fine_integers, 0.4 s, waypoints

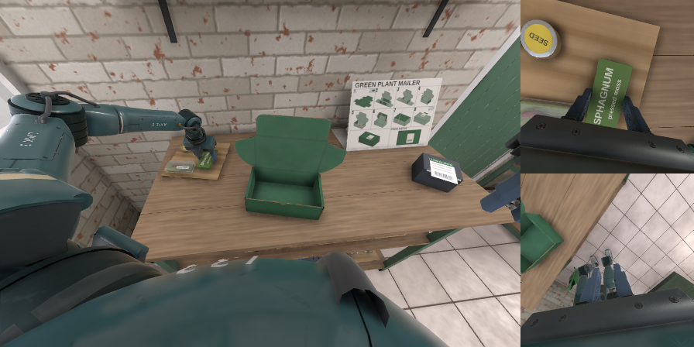R 359 -241 327, 0 0 -100, -17 -99 0, 24. L 536 458 38, 23 8 -97, 26 -96 -1, 55. Base. Head 23 47. Camera 104 31 537, 63 26 -73, 38 -92 0
35879,-24099,32707,31274,-2658,-52,2357,53642,45837,3787,-30466,-4054,-3673,5517,0,0,0,3928,8161

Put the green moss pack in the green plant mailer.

35825,-24119,32728,31277,-2659,-43,2416,48705,42764,11541,-30604,-4076,-3211,5404,0,-1,0,3925,8161
